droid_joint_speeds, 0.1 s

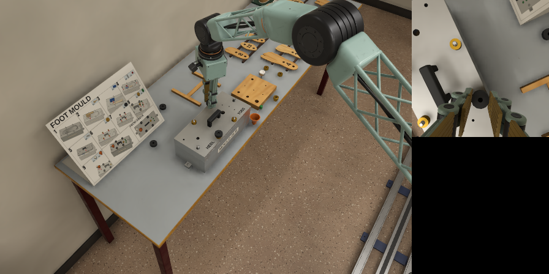R joints 16 63 60 0 57 -73, 1005 -279 155, 0 0 -100, 84 -54 0, 30. Torso joints 204. Base. Camera 428 548 1187, 36 -50 -79, -81 -59 1

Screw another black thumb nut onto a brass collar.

[0.00, 0.00, 0.00, 0.01, 0.00, 1.54, 0.88, 0.000, 0.000, 0.000, 0.00]
